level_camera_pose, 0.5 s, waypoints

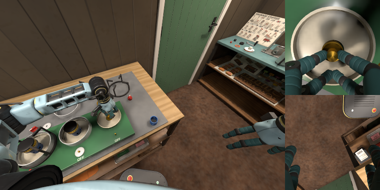R 371 392 104, 0 100 -1, -99 0 11, 112, tips 19 -66 131, 19 66 131, -19 66 131, -19 -66 131. L -185 542 308, 0 100 0, -86 0 51, 12, tips 19 14 130, 19 -15 131, -19 -5 130, -19 6 130. Base. Camera 611, 0 77 64, 100 0 0
R593598276500600499401500511112t500500500i500500500m500500500r500500500 L454635327500600500414500551012t500500500i500500500m500500500r500500500 B500500500

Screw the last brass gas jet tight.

L456635322500600500518500598000t500490496i500515494m500513493r500487493
